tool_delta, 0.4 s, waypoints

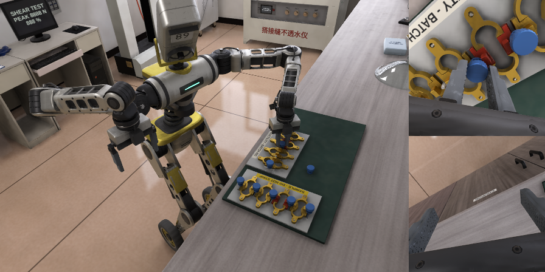R -244 584 642, 0 100 0, 75 0 67, 110. L 257 822 937, 0 100 0, 99 0 15, 26. Base. Camera 881, -5 63 78, 100 8 0

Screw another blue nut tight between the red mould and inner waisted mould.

R500500500 L500500500500500482515 B500500500
